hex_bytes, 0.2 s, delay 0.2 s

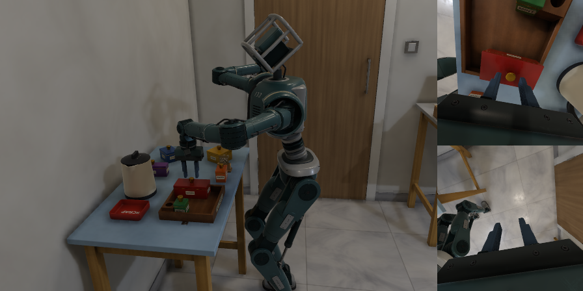R 243 555 2148, 0 100 0, 28 0 96, 37. L -154 643 1340, 0 100 1, -98 0 19, 38. Base. Camera 745, -2 36 93, 100 6 0

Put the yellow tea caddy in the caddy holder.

800800800800800800A8B5E97C37AB800800800936800800800
